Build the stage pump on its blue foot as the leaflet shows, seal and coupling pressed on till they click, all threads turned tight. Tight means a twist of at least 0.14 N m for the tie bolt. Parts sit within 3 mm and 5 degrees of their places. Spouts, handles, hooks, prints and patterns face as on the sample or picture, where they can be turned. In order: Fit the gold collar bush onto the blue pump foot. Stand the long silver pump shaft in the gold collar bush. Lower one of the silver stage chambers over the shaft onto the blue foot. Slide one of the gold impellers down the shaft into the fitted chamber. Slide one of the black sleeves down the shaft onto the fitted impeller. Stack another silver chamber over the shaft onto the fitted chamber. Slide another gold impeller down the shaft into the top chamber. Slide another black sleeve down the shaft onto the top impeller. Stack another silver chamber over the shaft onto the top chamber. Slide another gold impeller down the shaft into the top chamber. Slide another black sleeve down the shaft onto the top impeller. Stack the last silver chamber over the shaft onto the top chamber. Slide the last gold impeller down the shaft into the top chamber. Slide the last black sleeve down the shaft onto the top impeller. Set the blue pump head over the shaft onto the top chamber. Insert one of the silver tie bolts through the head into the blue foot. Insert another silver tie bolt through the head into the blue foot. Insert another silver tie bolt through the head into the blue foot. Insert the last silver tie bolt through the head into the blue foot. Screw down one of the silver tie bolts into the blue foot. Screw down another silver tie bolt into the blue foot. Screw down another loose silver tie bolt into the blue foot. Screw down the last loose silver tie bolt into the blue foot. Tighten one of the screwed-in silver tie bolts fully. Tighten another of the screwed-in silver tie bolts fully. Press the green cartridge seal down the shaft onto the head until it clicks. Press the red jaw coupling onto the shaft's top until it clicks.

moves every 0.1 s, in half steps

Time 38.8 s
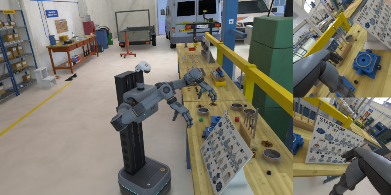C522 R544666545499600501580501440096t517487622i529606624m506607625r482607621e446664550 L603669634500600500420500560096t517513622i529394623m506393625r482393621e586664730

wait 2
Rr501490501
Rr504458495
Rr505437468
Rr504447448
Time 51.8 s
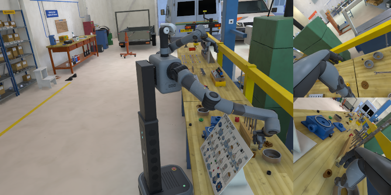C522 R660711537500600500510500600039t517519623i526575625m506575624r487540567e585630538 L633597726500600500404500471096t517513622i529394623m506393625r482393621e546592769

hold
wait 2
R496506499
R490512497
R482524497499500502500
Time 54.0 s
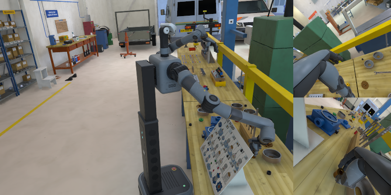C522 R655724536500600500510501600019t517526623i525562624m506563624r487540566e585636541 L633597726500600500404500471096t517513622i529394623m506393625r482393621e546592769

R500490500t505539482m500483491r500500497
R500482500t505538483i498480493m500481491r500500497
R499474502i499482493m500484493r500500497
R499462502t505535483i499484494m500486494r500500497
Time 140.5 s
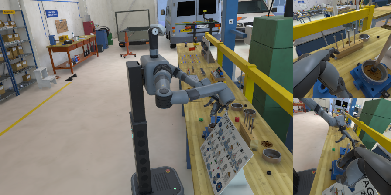C522 R595663562462590520548500588024t517527624i525567624m506567625r487540566e516612516 L622690633481590460403490523096t517537606i532370606m506369607r480369604e556640733

B500500516
B500500517
B500500517
B500500518
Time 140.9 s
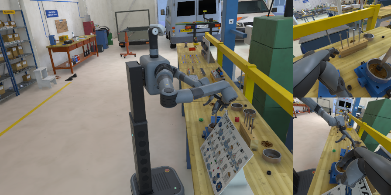C522 R599663567461590518544501590024t517527624i525567624m506567625r487540566e523612517 L622690640483590459402490518096t517537606i532370606m506369607r480369604e551640736

B500500518
B500500518
B500500517
R500500500 B500500517
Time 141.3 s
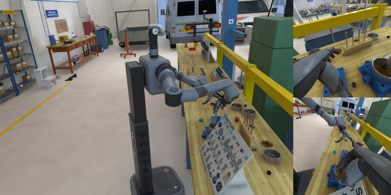C522 R602663573460590516539501592024t517527624i525567624m506567625r487540566e529612519 L622690646485590459401490513096t517537606i532370606m506369607r480369604e546640739

B500500517
B500500516
B500500515
B500500514
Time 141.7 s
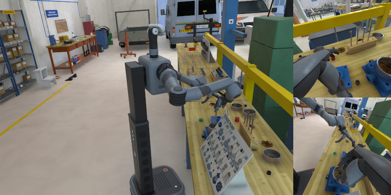C522 R606663578460590514535501594024t517527624i525567624m506567625r487540566e535612520 L621690652487590458401490509096t517537606i532370606m506369607r480369604e541640741

B500500513
B500500511
B500500510
B500500509
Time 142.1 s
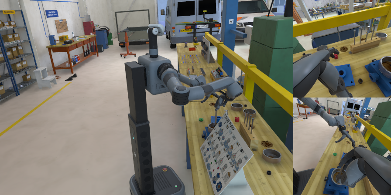C522 R608663581459590513531501595024t517527624i525567624m506567625r487540566e539612522 L621690657488590458401490505096t517537606i532370606m506369607r480369604e538640743

B500500507
B500500505
B500500504
hold
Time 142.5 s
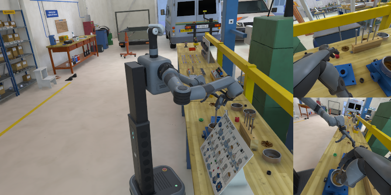C522 R608663583459590512530501595024t517527624i525567624m506567625r487540566e541612523 L621690659489590457401490504096t517537606i532370606m506369607r480369604e536640743

hold
hold
B500500501
hold
B500500502
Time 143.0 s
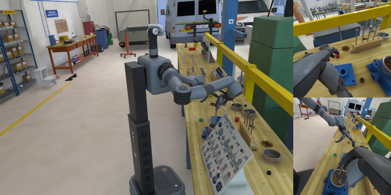C522 R609663583459590512530501595024t517527624i525567624m506567625r487540566e542612523 L620690659489590457401490504096t517537606i532370606m506369607r480369604e536640744

B500500503
B500500504
B500500505
B500500505
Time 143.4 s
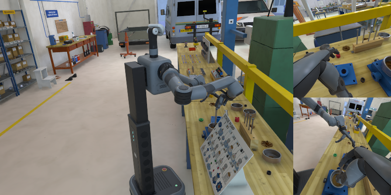C522 R609663584459590512529501596024t517527624i525567624m506567625r487540566e543612523 L620690660489590457401490503096t517537606i532370606m506369607r480369604e535640744

B500500506
B500500506
B500500506
B500500506
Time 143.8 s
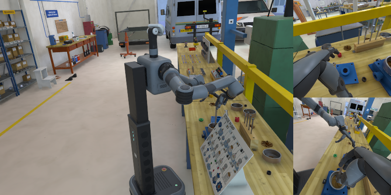C522 R610663586459590511527501596024t517527624i525567624m506567625r487540566e545612524 L620690662490590457401490501096t517537606i532370606m506369607r480369604e533640745

B500500507
B500500508
B500500508
B500500508
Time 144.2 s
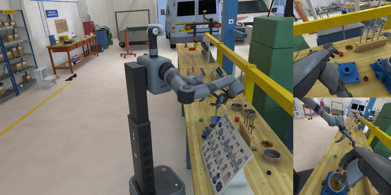C522 R611663589458590510525501597024t517527624i525567624m506567625r487540566e547612525 L619690665491590457401490499096t517537606i532370606m506369607r480369604e530640745

B500500508
B500500509
B500500509
B500500509
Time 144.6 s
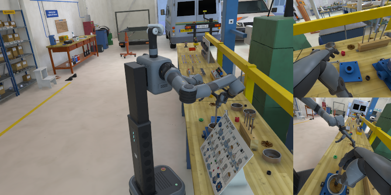C522 R612663592458590509522500597024t517527624i525567624m506567625r487540566e550612527 L619690668492590457401490496096t517537606i532370606m506369607r480369604e528640746

B500500509
B500500509
B500500509
Ri500501501 B500500509
